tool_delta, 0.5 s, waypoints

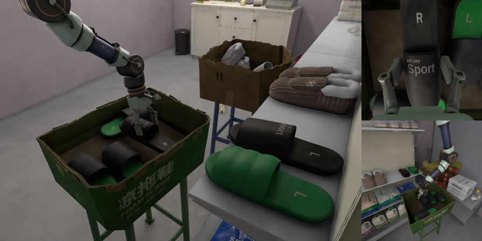R -130 519 796, 18 97 -14, -62 1 -79, 70. Base. Camera 1306, -1 52 85, 100 2 0

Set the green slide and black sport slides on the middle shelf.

R541482391500501499492 B500500500
